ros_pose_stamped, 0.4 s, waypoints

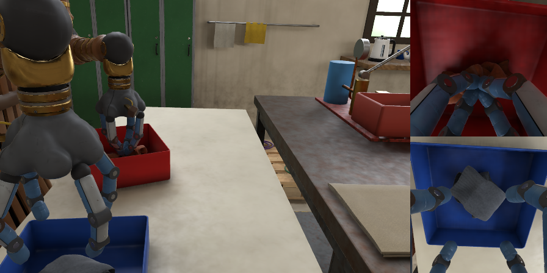R 493 -498 140, 0 0 -100, 47 89 0, 110, tips 0 -65 179, 65 0 179, 0 65 179, -65 0 179. L 404 -50 66, -1 0 -100, -14 -99 0, 0, tips 0 10 178, 11 2 179, 0 -9 178, -10 -1 177. Camera 740 -857 442, -11 92 -36, 99 13 3
right_pose: {position: {x: 0.4930, y: -0.4979, z: 0.1404}, orientation: {x: 0.240, y: 0.971, z: 0.000, w: 0.001}}
right_gripper: {position: 0.1100}
right_thumb: {thumb_x: 0.0000, thumb_y: -0.0649, thumb_z: 0.1792}
right_index: {index_x: 0.0649, index_y: -0.0004, index_z: 0.1794}
right_middle: {middle_x: -0.0001, middle_y: 0.0647, middle_z: 0.1790}
right_ring: {ring_x: -0.0648, ring_y: -0.0003, ring_z: 0.1790}
left_pose: {position: {x: 0.4043, y: -0.0496, z: 0.0662}, orientation: {x: -0.998, y: 0.069, z: 0.004, w: 0.001}}
left_gripper: {position: 0.0000}
left_thumb: {thumb_x: 0.0000, thumb_y: 0.0104, thumb_z: 0.1780}
left_index: {index_x: 0.0111, index_y: 0.0022, index_z: 0.1790}
left_middle: {middle_x: 0.0005, middle_y: -0.0089, middle_z: 0.1778}
left_ring: {ring_x: -0.0104, ring_y: -0.0009, ring_z: 0.1773}

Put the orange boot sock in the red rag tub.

right_pose: {position: {x: 0.4928, y: -0.4979, z: 0.1405}, orientation: {x: 0.240, y: 0.971, z: 0.001, w: 0.000}}
right_gripper: {position: 0.1102}
right_thumb: {thumb_x: 0.0000, thumb_y: -0.0644, thumb_z: 0.1793}
right_index: {index_x: 0.0644, index_y: -0.0004, index_z: 0.1794}
right_middle: {middle_x: -0.0001, middle_y: 0.0651, middle_z: 0.1793}
right_ring: {ring_x: -0.0641, ring_y: -0.0003, ring_z: 0.1794}
left_pose: {position: {x: 0.4042, y: -0.0499, z: 0.0522}, orientation: {x: -0.998, y: 0.069, z: 0.001, w: -0.001}}
left_thumb: {thumb_x: 0.0000, thumb_y: -0.0172, thumb_z: 0.1576}
left_index: {index_x: -0.0300, index_y: -0.0003, index_z: 0.1452}
left_middle: {middle_x: 0.0004, middle_y: 0.0296, middle_z: 0.1443}
left_ring: {ring_x: 0.0273, ring_y: -0.0003, ring_z: 0.1460}
